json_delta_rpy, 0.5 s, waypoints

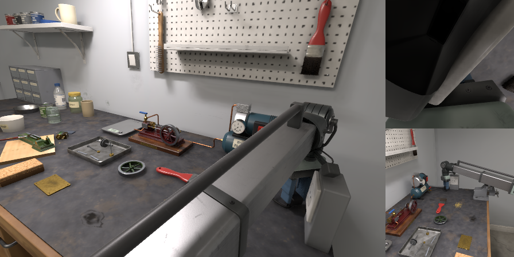R 871 430 38, 0 -2 -100, -100 4 0, 35. Camera 471 105 377, 29 89 -35, 96 -29 5

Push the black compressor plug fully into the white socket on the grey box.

{"arm": {"position": {"x": -5.3, "y": 10.3, "z": 37.7}, "rotation": {"roll": -4.7, "pitch": -1.7, "yaw": 2.1}, "grip": 0.00}}
